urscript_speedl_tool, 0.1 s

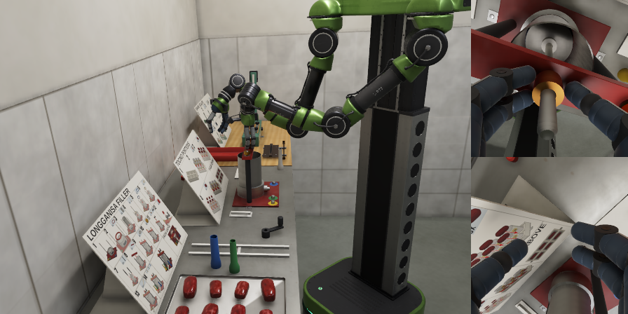R -116 514 1719, -24 97 -1, 75 19 63, 38, tips 0 -28 145, 12 27 147, -12 27 147. L 30 529 1537, 1 100 0, -15 0 99, 25, tips 0 22 145, 12 -20 147, -12 -21 146. Base. Camera 1567, -2 36 93, 100 5 0

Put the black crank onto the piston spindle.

speedl(in_tool([0.000, 0.000, 0.000, 0.00, 0.00, 0.00]), a=5) # right
rq_move(179) # right
set_thumb([0.000, 0.000, 0.000]) # right
set_index([0.000, 0.000, 0.000]) # right
set_middle([0.000, 0.000, 0.000]) # right
speedl(in_tool([0.000, 0.000, 0.000, 0.00, 0.00, 0.00]), a=5) # left
rq_move(187) # left
set_thumb([0.000, 0.000, 0.000]) # left
set_index([0.000, 0.000, 0.000]) # left
set_middle([0.000, 0.000, 0.000]) # left
set_base([0.000, 0.000, 0.00])
